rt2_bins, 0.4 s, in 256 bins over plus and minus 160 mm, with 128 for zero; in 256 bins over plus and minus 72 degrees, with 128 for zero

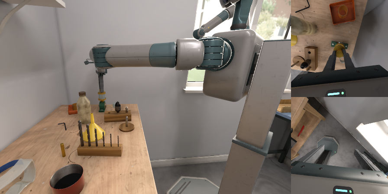R 369 -242 324, 0 0 -100, 0 -100 0, 128. L 739 381 153, 0 0 -100, 96 -27 0, 28. Base. Camera -157 773 407, 70 -65 -30, -67 -74 4

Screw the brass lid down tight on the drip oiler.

0 128 128 128 128 128 128 0 128 128 128 127 128 44 255 128 128 128
